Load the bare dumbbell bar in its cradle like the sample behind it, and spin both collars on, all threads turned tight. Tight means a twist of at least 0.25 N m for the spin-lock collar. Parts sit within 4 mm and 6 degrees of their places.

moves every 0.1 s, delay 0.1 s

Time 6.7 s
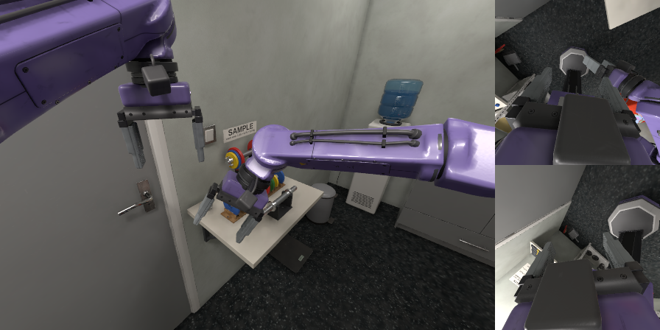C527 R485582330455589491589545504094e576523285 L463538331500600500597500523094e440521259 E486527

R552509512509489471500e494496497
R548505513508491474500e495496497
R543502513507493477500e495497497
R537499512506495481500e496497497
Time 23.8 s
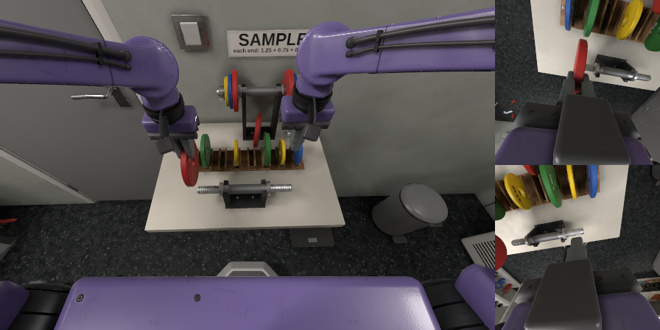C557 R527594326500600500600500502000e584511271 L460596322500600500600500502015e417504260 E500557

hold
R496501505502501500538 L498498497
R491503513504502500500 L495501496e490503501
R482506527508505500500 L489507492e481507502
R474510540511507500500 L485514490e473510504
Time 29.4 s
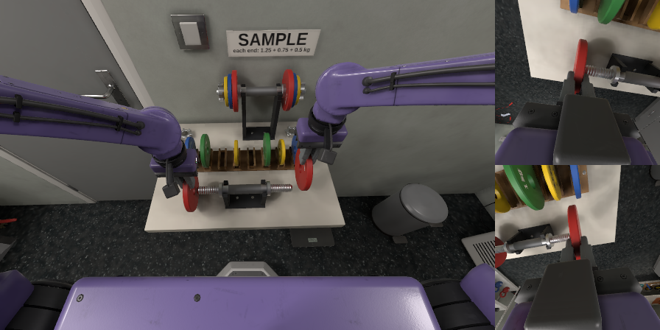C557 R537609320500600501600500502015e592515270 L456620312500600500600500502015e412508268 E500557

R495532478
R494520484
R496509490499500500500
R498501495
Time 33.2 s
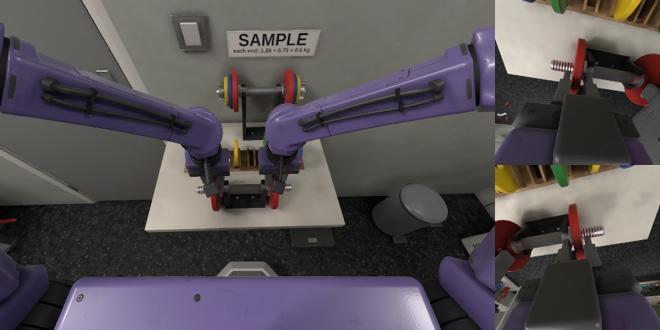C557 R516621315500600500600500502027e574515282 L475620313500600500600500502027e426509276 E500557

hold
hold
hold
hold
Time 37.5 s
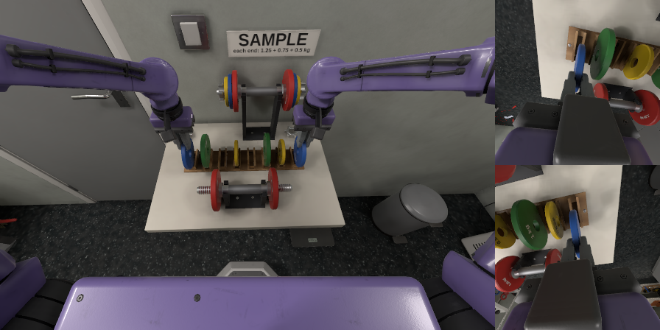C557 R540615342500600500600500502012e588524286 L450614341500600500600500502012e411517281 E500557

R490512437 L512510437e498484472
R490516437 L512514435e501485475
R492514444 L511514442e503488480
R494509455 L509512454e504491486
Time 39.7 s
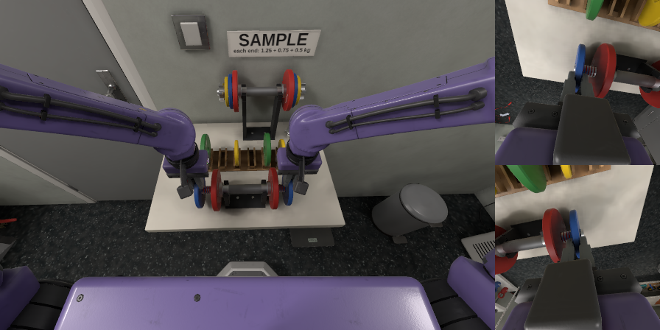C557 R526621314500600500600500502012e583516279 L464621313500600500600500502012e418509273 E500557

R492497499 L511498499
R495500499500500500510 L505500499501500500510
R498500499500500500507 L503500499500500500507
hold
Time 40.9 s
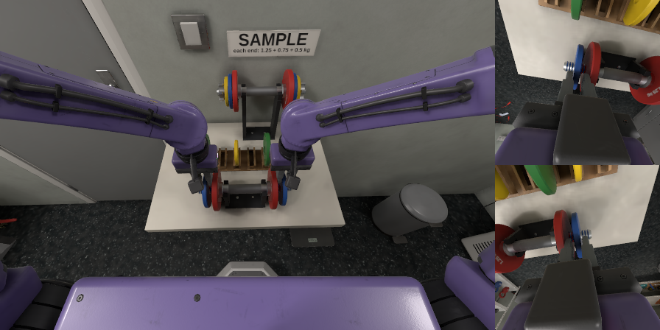C557 R523617318500600500600500502019e582516280 L469615315500600500600500502019e418509272 E500557

R506483544 L526478536
R510495551 L536495544500500500500
R512507555500500500519e497520524 L542510550500500500519
R511519555e495525529 L542523554
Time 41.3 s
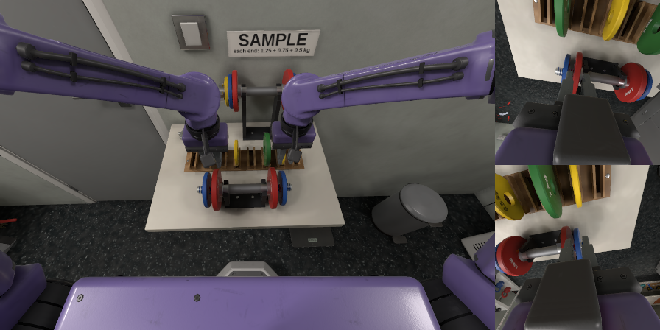C557 R525614332500600499600500502024e581520285 L477611327500600500600500502038e425511279 E500557

R509527552e492529531 L539532555
R506531544 L529537552
R503531535 L518538547
R500526525 L508534537
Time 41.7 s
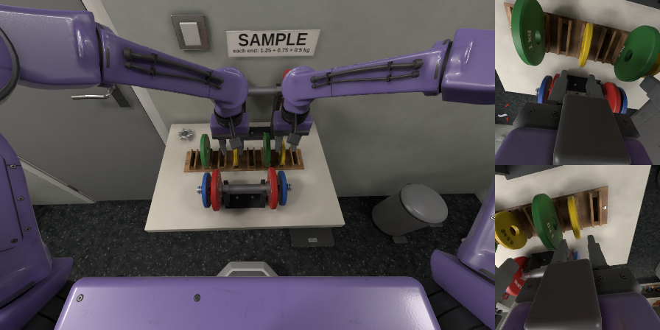C557 R527622347500600499600500502038e579528293 L488620343499600499600501502038e437522292 E500557

R499520516 L502526527
R499512509 L500517516
hold
hold
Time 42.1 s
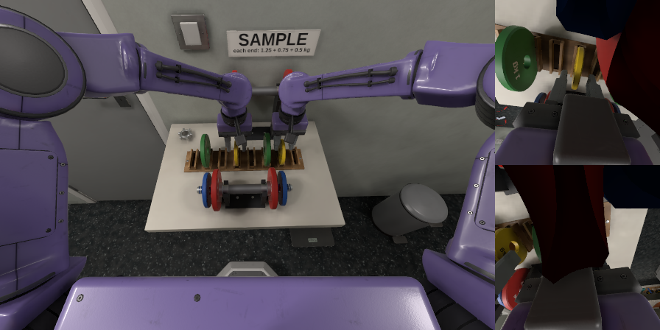C557 R527628351500600499600500502038e577532297 L488627350500600500600500502038e440528298 E500557

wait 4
L499500501
hold
hold
hold
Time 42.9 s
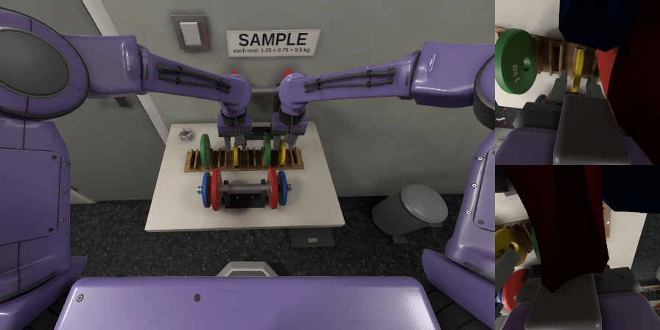C557 R527628351500600500600500502038e577532297 L488627350500600500600500502038e440528298 E500557

hold
R500500500500500500462 L500499500500500500462
hold
hold
hold
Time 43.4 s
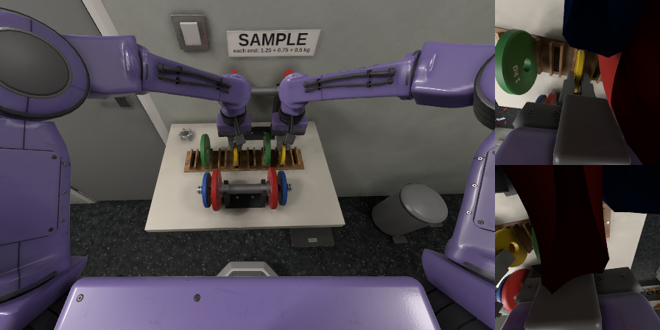C557 R527628351500600500600500502011e577532297 L488627350500600500600500502011e440528298 E500557

R500500500
hold
R500498499 L500496498
R500495498 L500490496
R500488495 L499478490
R501479491 L497462484e486477482
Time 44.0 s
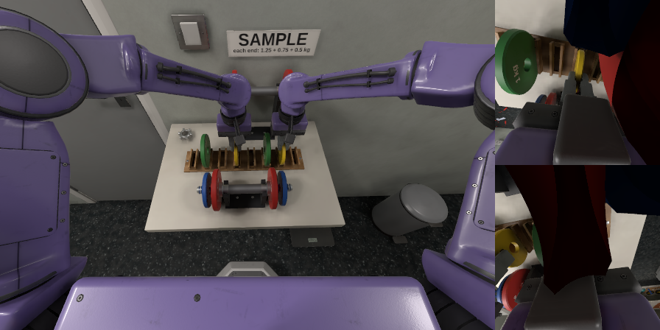C557 R527627351500600499600500502011e577531297 L488627350500600500600500502011e440528297 E500557

R501470484 L490450477e478470474
R503465478 L480441473e470467468
R506466474 L468443471
R509472472e519483477 L458449471
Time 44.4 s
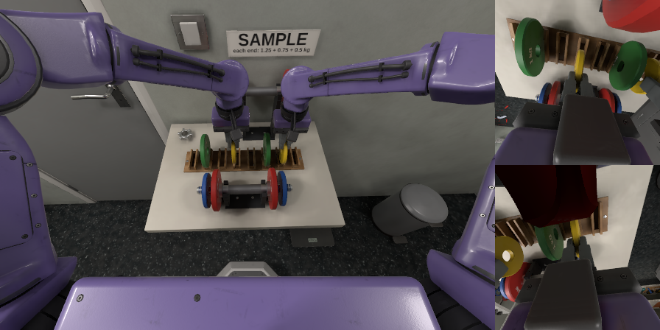C557 R528620347500600500600500502011e580526291 L485613344500600500600500502011e432518288 E500557

R512481468 L450461471
R515490464 L446474470
R516498460 L446491467
R516506457 L448507464e455496468
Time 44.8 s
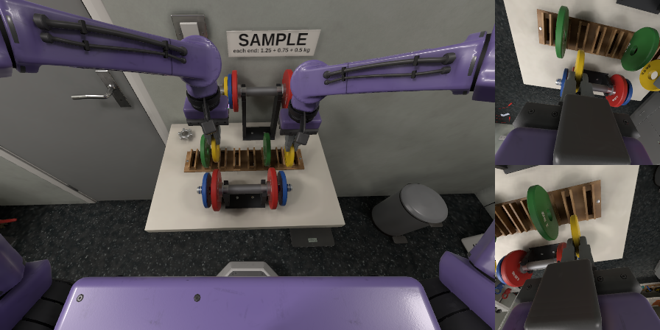C557 R531614337500600500600500502011e586521283 L470601335500600500600500502011e418511276 E500557

R513512455 L455524461
R509516456e515496484 L464537459
R505517460 L476544459
R501516465 L488546460
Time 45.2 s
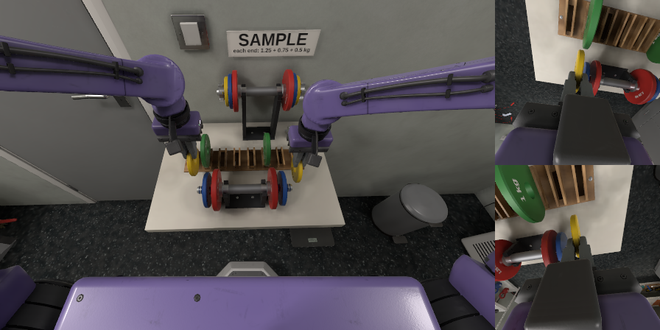C557 R535617326500600500600500502011e590520279 L458607326500600501600500502011e409511271 E500557

R500514472 L497540466
R499510479 L503532473
R499506486 L504520482
hold
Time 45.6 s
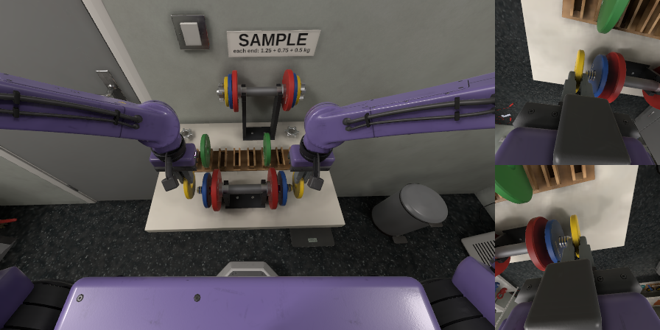C557 R535623316500600500600500502011e591519277 L455621315500600500600500502011e410511271 E500557

hold
L500500498
L500499499
hold
hold
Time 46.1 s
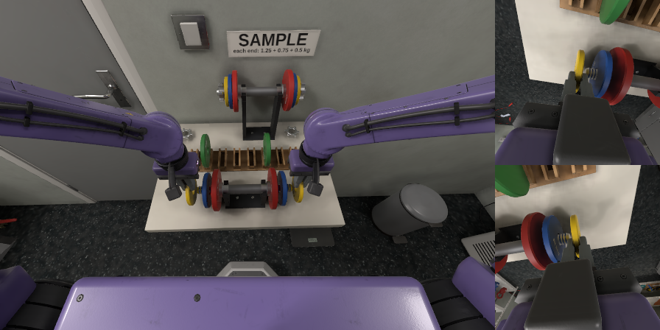C557 R535623315500600499600500502011e591518277 L456623313500600500600500502011e410511271 E500557

R496500499 L505498500
R491500499 L510499500e504502505
R485500499 L515499500
R481499499 L519499500
R479499499 L520498500
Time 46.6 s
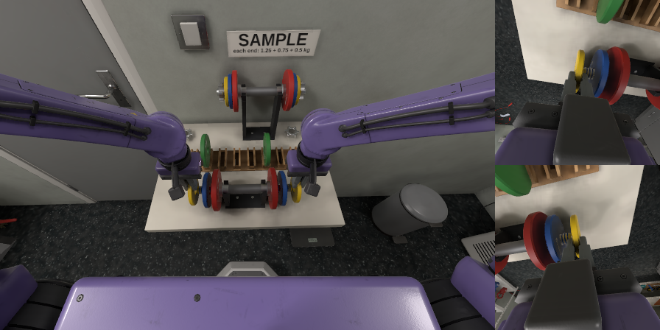C557 R533624315500600499600500502011e589518278 L458623313500600500600500502011e411511273 E500557

R480498499 L520498500
R484499499e490501507 L515498499
R490500499500500501510 L510500499500500499510
R495500499500500501507 L505500500500500499507
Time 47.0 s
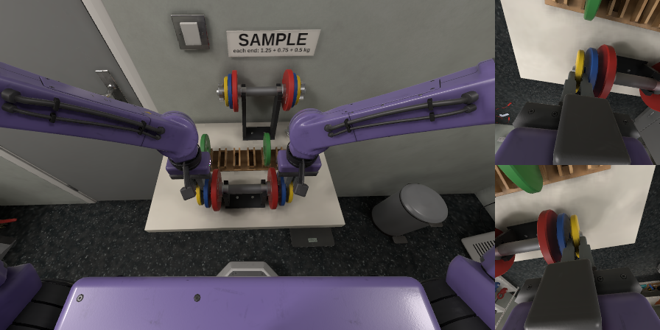C557 R527624315500600499600500502012e584518281 L464623313500600500600500502011e417511275 E500557

L503499500
R499501500500500500500
hold
hold
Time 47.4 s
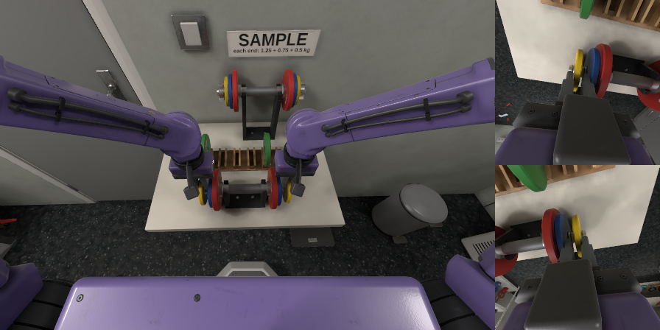C557 R526624315500600499600500502018e584518281 L465623313500600500600500502018e417511276 E500557

hold
R500494505 L500494505
R500486511 L500487512
R501476521501498501500 L497477525501497500500
R503470531502495502500 L494470537501493500500
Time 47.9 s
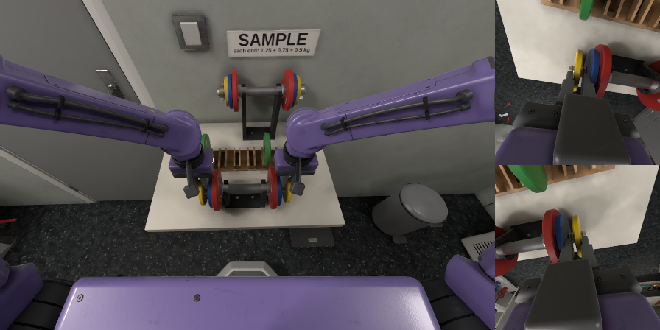C557 R526622316500600499600500502018e584518281 L465621315500600500600500502018e416511275 E500557

R508473543504487504500e520512502 L485470551501484499500e492505503
R515481555506479505500e527523508 L476475561501475498500e494508509
R522495566508469507500 L467484570501464497500e497511515
R528507573510462509500 L461493574501457497500e504513521
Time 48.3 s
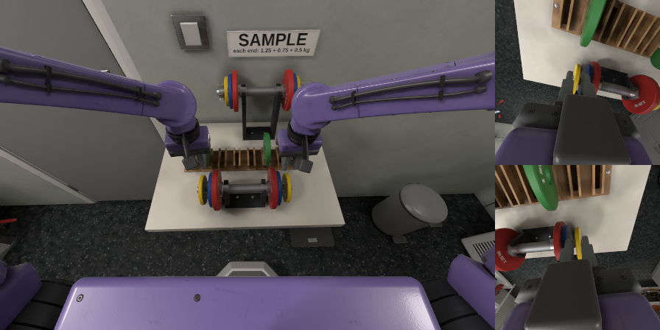C557 R528614329496600503599504516019e591523282 L461613330501600501598499519018e414513277 E500557

R531518576512457510500 L459505574501453498500e510516528
R533525575513455511540 L460516572501451499540e515521534
R532533573513454510540 L463530569501450499540e519528540
R530539570513453510540 L466542566501449500540e522536544
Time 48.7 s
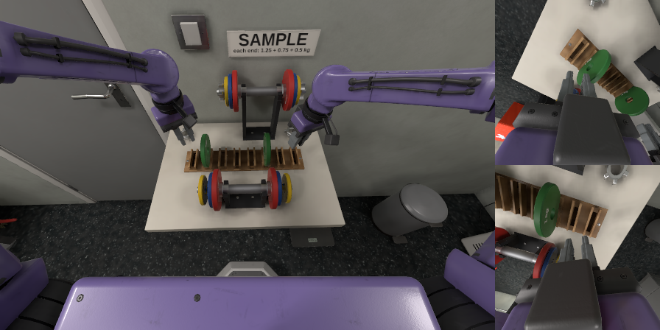C557 R536617348484598509585509552019e599535287 L450613349503600502582496557023e416516283 E500557

R524544568513454509540 L470551562502450500522e523543546
R517545564513456509540 L474555557502453500500
R508542555512462508540 L480552549502459500500
R502535545510468507540 L485544540502467500500
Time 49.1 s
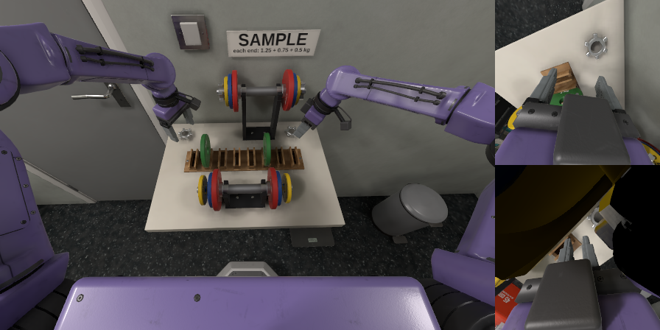C557 R544629369470595509550507586036e602554295 L441626369502600503543496590076e422528297 E500557

R497526533508477506500 L490534529501475500500
R496518523506484504500 L494524519501483500500
R496510513 L497514511501490500500
R497505507502495501500 L499507505
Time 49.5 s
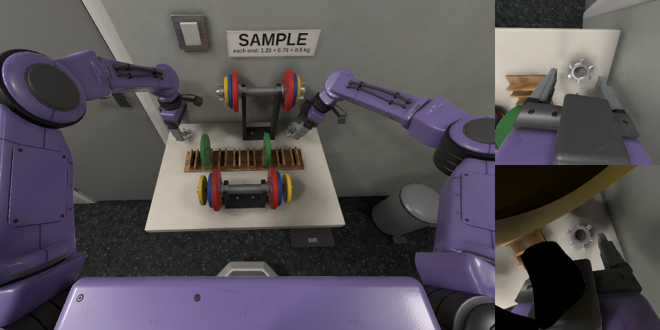C557 R544639382461592507521502598076e594567302 L437639380501600504511496599076e427542305 E500557

hold
R499500501
hold
hold
